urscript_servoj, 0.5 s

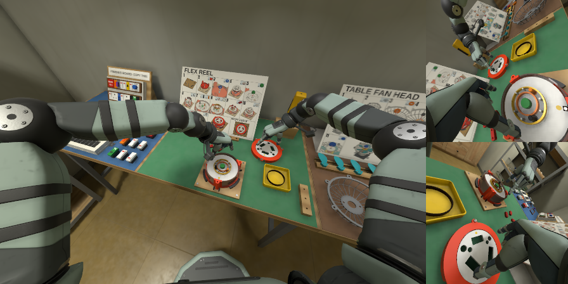R joints 121 38 39 66 35 -65 -128, 553 -277 55, 1 1 -100, 2 100 1, 55, tips 13 -7 104, 12 86 105, 5 37 62, -8 34 55. L joints 125 16 64 101 33 -12 -57, 479 -61 94, 1 0 -100, -46 89 -1, 57, tips 12 8 104, 13 -86 105, 6 -37 62, -8 -34 56. Torso joints 639. Base. Camera 134 -6 521, 69 -4 -72, -6 -100 0
servoj([2.1106, 0.6708, 0.6726, 1.1545, 0.6100, -1.1267, -2.2255]) # right
rq_move(80) # right
set_thumb([0.013, -0.007, 0.104]) # right
set_index([0.012, 0.086, 0.105]) # right
set_middle([0.005, 0.037, 0.062]) # right
set_ring([-0.008, 0.034, 0.055]) # right
servoj([2.1818, 0.2735, 1.1253, 1.7554, 0.5835, -0.2101, -0.9913]) # left
rq_move(76) # left
set_thumb([0.012, 0.008, 0.104]) # left
set_index([0.013, -0.086, 0.105]) # left
set_middle([0.006, -0.037, 0.062]) # left
set_ring([-0.008, -0.034, 0.056]) # left
set_torso([0.639])
set_base([0.000, 0.000, 0.0000])

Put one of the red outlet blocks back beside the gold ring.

servoj([2.1114, 0.6713, 0.6735, 1.1575, 0.6107, -1.1245, -2.2249]) # right
rq_move(79) # right
set_index([0.012, 0.085, 0.105]) # right
set_ring([-0.009, 0.034, 0.055]) # right
servoj([2.0383, 0.1320, 1.0662, 1.3524, 0.5741, -0.2990, -1.0668]) # left
rq_move(110) # left
set_thumb([0.013, 0.000, 0.105]) # left
set_index([0.013, -0.080, 0.105]) # left
set_middle([0.005, -0.037, 0.062]) # left
set_ring([-0.008, -0.033, 0.056]) # left
set_base([0.000, 0.000, 0.0003])
